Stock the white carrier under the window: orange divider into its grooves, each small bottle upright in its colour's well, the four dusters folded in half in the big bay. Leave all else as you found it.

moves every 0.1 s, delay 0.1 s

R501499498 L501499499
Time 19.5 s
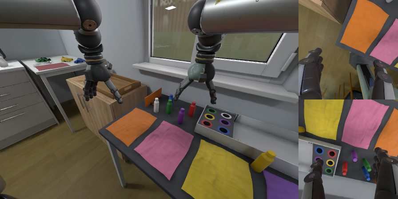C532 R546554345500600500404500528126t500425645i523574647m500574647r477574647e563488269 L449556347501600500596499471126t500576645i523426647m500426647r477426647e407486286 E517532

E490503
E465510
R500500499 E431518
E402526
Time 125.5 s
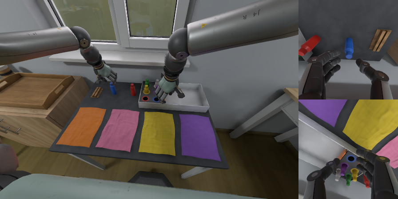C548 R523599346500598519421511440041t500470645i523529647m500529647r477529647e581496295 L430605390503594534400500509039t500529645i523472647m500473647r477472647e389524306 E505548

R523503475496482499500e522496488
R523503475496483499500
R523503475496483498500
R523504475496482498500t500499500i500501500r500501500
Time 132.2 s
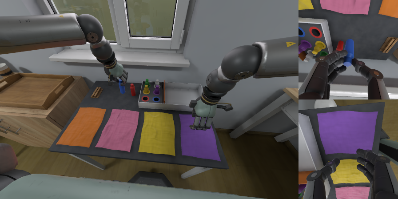C548 R553605314500600500491500400043t500469645i523529647m500530647r477529647e613503279 L458593372504593537400501509016t500516645i523489646m500483647r477489646e398513306 E505548

L544500489
L545501492
L545501494
L545500494
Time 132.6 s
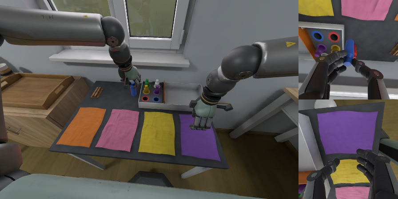C548 R553605314500600500491500400043t500469645i523529647m500530647r477529647e612503280 L478593368504593537400501509016t500516645i523489646m500483647r477489646e413510313 E505548

L545500493m500510497e541497511
L542501494e540497508
L537502496
L530505498
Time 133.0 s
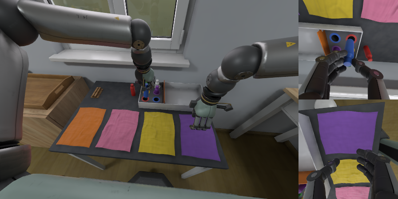C548 R553605314500600500491500400043t500469645i523529647m500530647r477529647e612503280 L496594366504593537400501509016t500516645i523489646m500483647r477489646e429509316 E505548

L523508499
L517509501
L512509502
L507506501
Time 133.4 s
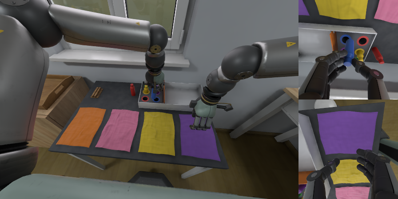C548 R553605314500600500491500400043t500469645i523529647m500530647r477529647e612503279 L506597367504593537400501509016t500516645i523489646m500483647r477489646e438512318 E505548

L504503500
L501501500
hold
hold
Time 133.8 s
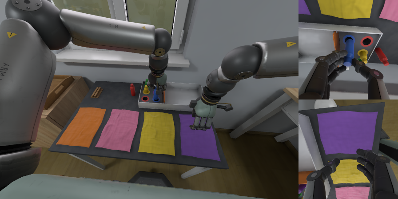C548 R553605314500600500491500400043t500469645i523529647m500530647r477529647e612503279 L508599367504593537400501509016t500516645i523489646m500483647r477489646e439513319 E505548

hold
hold
L498499499
hold
L498499499
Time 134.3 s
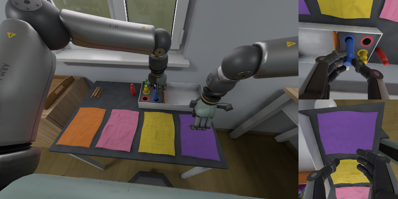C548 R553605314500600500491500400043t500469645i523529647m500530647r477529647e612503279 L508599367504593537400501509016t500516645i523489646m500483647r477489646e439513319 E505548

hold
hold
Lt500495499m500511496
hold
L499500499500500499500
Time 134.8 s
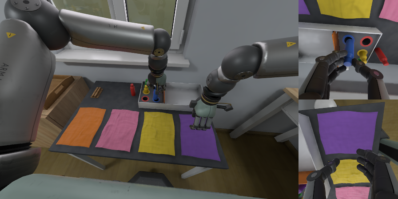C548 R553605314500600500491500400043t500469645i523529647m500530647r477529647e612503279 L508599367504593537400501509016t500517645i523489646m500483647r477489646e439513319 E505548

hold
L499501499499500498500
L500501498499500497500
L500501498
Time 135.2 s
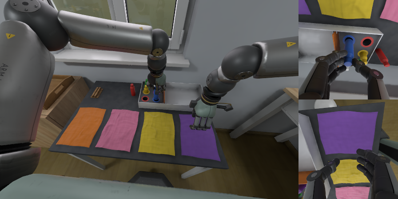C548 R553605314500600500491500400043t500469645i523529647m500530647r477529647e612503279 L508600367507593536401504509016t500517645i523489646m500484647r477489646e437514319 E505548

L499501499500500498500
L499500499500500498500
L499500499
hold
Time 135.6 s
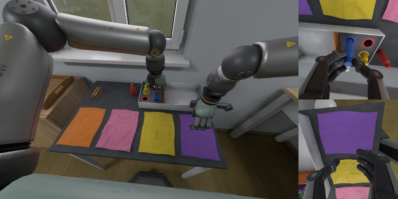C548 R553605314500600500491500400043t500469645i523529647m500530647r477529647e612503279 L508600367509593536401506509016t500517645i523489646m500484647r477489646e435514319 E505548

hold
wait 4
L500499499500500501500
hold
L500499499500500501500
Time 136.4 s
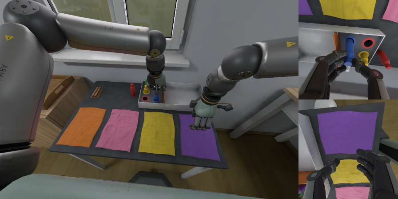C548 R553605314500600500491500400043t500469645i523529647m500530647r477529647e612503279 L508601367508593536401505509016t500517645i523489646m500484647r477489646e436514320 E505548

L500500499500500501500
L500500499500500502500
hold
L500499499500500501500
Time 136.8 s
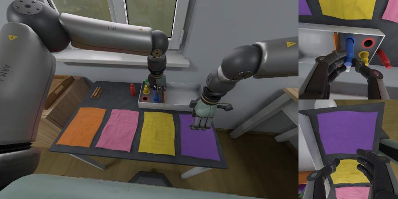C548 R553605314500600500491500400043t500469645i523529647m500530647r477529647e612503279 L509601367506593536400503509016t500517645i523489646m500484647r477489646e438514319 E505548

L500500499500500501500
L500502499
L499504499
L499505499
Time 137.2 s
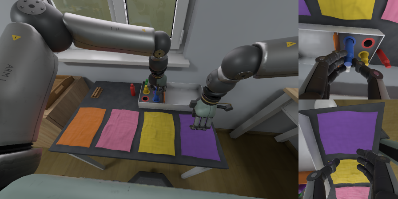C548 R553605314500600500491500400043t500469645i523529647m500530647r477529647e612503279 L509602367505593536400502509016t500517645i523489646m500484647r477489646e439515320 E505548

L499505499
L499504499
L499504499
L499505499
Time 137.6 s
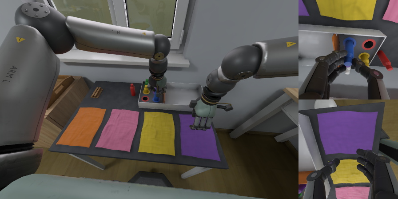C548 R553605314500600500491500400043t500469645i523529647m500530647r477529647e612503279 L509604367505593536400502509016t500517645i523489646m500484647r477489646e439516320 E505548

L499505499
L499505499
L499505498
L499504498
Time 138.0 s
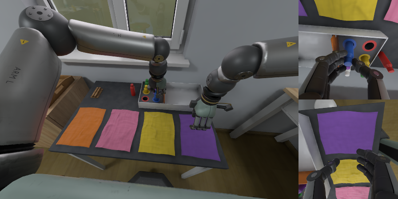C548 R553605314500600500491500400043t500469645i523529647m500530647r477529647e612503279 L509607367505593536400502509016t500517645i523489646m500484647r477489646e440518321 E505548

L499504499e502500500
L499504500
L500504499
L499505499
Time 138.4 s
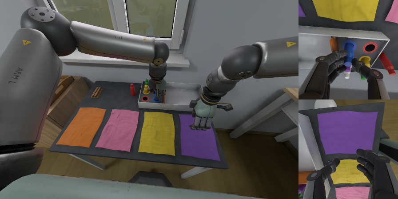C548 R553605314500600500491500400043t500469645i523529647m500530647r477529647e612503279 L509609367505593536400502509016t500517645i523489646m500484647r477489646e440518321 E505548

L499505499
L499504499
L499504499
L499505499
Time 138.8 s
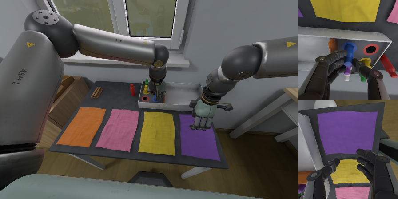C548 R553605314500600500491500400043t500469645i523529647m500530647r477529647e612503279 L509612367505593536400502509016t500517645i523489646m500484647r477489646e440519322 E505548

L500504499
L500503499
L499502498
L499499499
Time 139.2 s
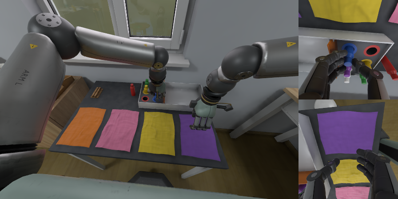C548 R553605314500600500491500400043t500469645i523529647m500530647r477529647e612503280 L509613367505593536400502509016t500517645i523489646m500484647r477489646e440520322 E505548

hold
hold
hold
hold
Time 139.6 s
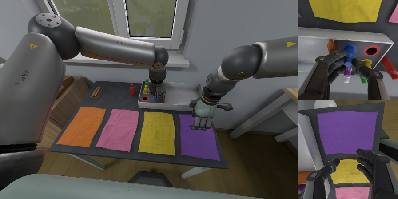C548 R553605314500600500491500400043t500469645i523529647m500530647r477529647e612503280 L509613367505593536400502509016t500517645i523489646m500484647r477489646e440520322 E505548

hold
Lt500495499m500508498
Lt500498499m500503499
Lt500501500m500499500
Li500499500r500499500
Lt500501500i500498500r500498500
Lt500501500m500499500
Lt500503500i500496500m500497500r500496500
Lt500507499i500492500m500494499r500492500
Lt500509500i500488501m500491500r500488501
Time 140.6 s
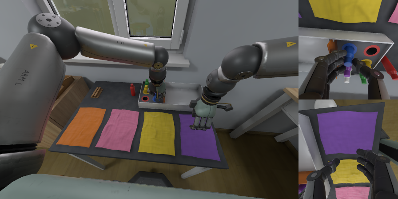C548 R553605314500600500491500400043t500469645i523529647m500530647r477529647e612503279 L509613367505593536400502509022t500520646i523486646m500481647r477486646e440520322 E505548

Li500489501m500493500r500489501
Lt500504500m500497500
hold
hold
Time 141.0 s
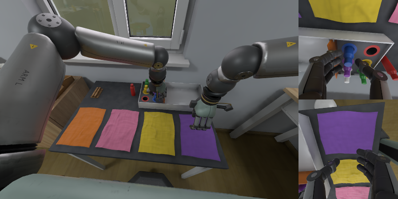C548 R553605314500600500491500400043t500469645i523529647m500530647r477529647e612503279 L509613367505593536400502509036t500527645i523475646m500474647r477475646e440520322 E505548

hold
L499495497
L498489495t500501500i500499500m500499500r500499500
L496480493
L492475492
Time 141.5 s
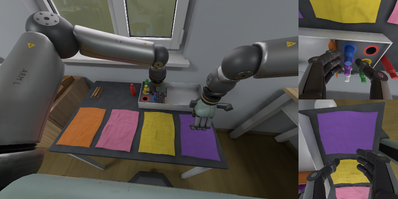C548 R553605314500600500491500400043t500469645i523529647m500530647r477529647e612503279 L508610366505593536400502509036t500528645i523474647m500474647r477474646e439518321 E505548

L483479500i500499500r500499500
L472487510
L464494518499500501500
L461497522t500501500i500499500m500499500r500499500e476500497
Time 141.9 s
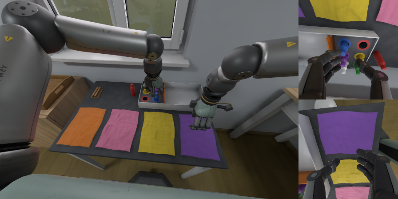C548 R553605314500600500491500400043t500469645i523529647m500530647r477529647e612503280 L500603368505593536400502509037t500528645i523473647m500473647r477473647e429515319 E505548

L460498523499499501500e476500496
L460498522e477502496
L460499522500500501500
L461501521500500501500
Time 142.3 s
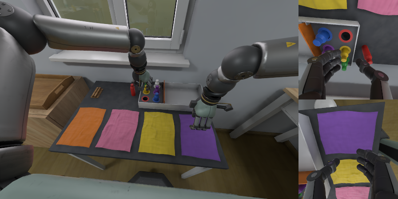C548 R553605314500600500491500400043t500469645i523529647m500530647r477529647e612503279 L482602378504594534400501509039t500529645i523473647m500472647r477473647e419516317 E505548

L465504519
L471507516
L480505511
L488504506
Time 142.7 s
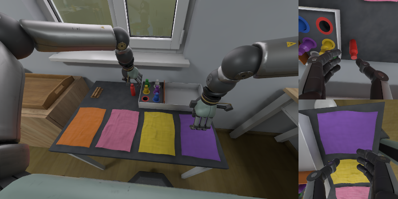C548 R553605314500600500491500400043t500469645i523529647m500530647r477529647e613503279 L469605386503594534400500509039t500529645i523473647m500472647r477473647e412518316 E505548

L494502502
hold
hold
hold
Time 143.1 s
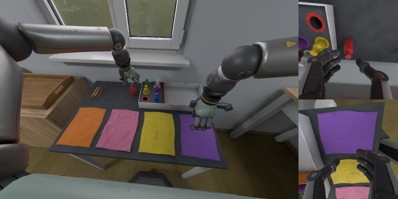C548 R553605314500600500491500400043t500469645i523529647m500530647r477529647e612503279 L466606387503594534400500509039t500529645i523473647m500472647r477473647e411519316 E505548

hold
hold
L501499499
hold
L501499499
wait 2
